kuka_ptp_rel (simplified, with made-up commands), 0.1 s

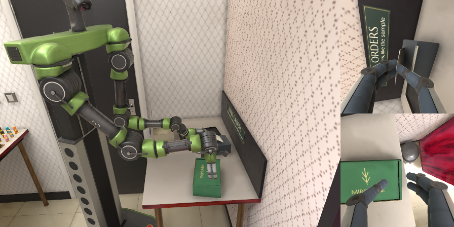R joints -20 33 64 35 -89 94, 640 33 1006, 12 -5 -99, 26 -96 8, 40, tips 0 -29 146, 12 28 146, -12 28 146. L joints 17 -15 104 -9 -52 15, 529 401 986, 86 47 -21, -19 -10 -98, 0, tips 0 6 146, 12 -8 147, -12 -8 146. Torso joints 776. Base. Camera 809 -844 1797, -35 82 -45, 93 36 -6

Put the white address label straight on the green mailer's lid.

R: PTP_REL {A1 0.00, A2 0.04, A3 -0.07, A4 0.00, A5 0.02, A6 -0.02}
R: GRIP(40.1)
L: PTP_REL {A1 -0.04, A2 -0.15, A3 1.10, A4 0.07, A5 -0.96, A6 -0.13}
